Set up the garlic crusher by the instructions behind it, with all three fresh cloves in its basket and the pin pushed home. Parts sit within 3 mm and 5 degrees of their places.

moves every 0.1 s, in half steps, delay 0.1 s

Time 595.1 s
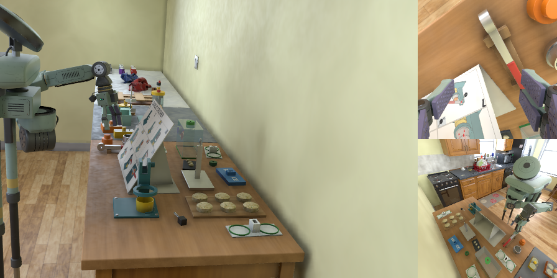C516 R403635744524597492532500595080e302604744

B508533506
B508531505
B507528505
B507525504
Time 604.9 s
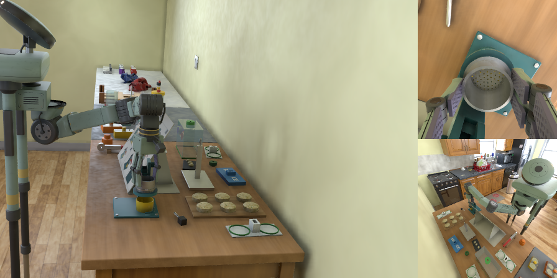C516 R459639600499600501421500438057e430602682

R499510502
R499508502
hold
hold
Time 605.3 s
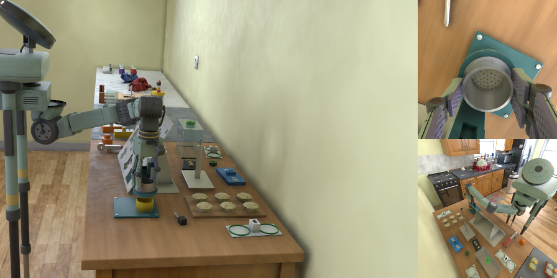C516 R458641600500600500421500438057e431603682

R500500500
hold
hold
hold
R500500500500500500511
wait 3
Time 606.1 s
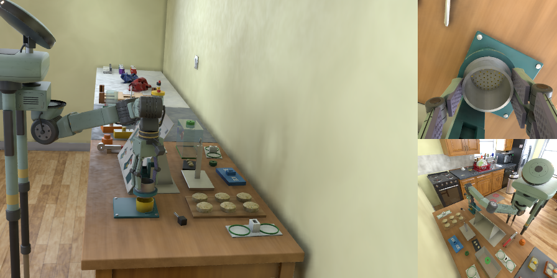C516 R458641600500600501421500438060e431603682

hold
hold
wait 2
R502476501
R502450504
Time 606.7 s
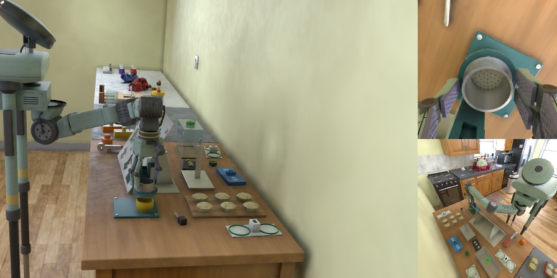C516 R458641600500600501421500438068e431603682

R503424513498502499500
R506410524497504495500
R512410539493506489500
R513416553492510488460
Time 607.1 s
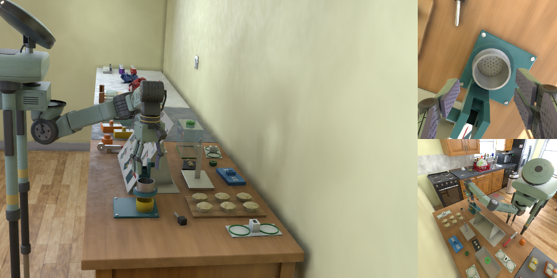C516 R459626603501600499420500439068e428596682

R513426566489512485460
R511434574486514483460
R498442580485518480460
R486448579485520480500
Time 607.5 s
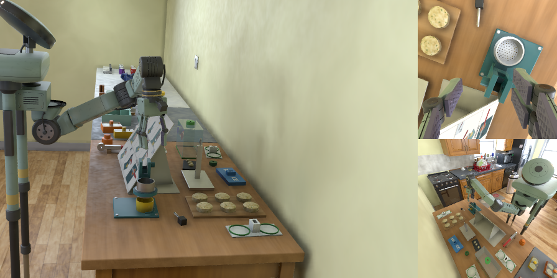C516 R462610616512599490416505446058e426589698

R477450580486520483500
R477450580487518487500e484506594
R486446579491516492500
R496440580495516496500
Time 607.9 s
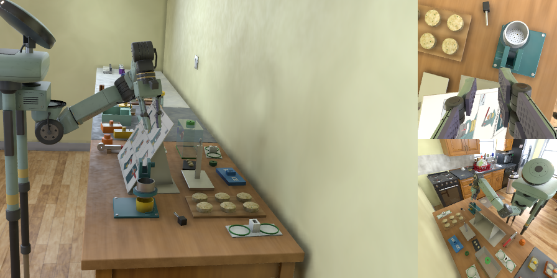C516 R458599633523595478410512458024e422588721

R502438575498516499500
R506438570500514497500
R507452553501508498500
R506464539500506500500
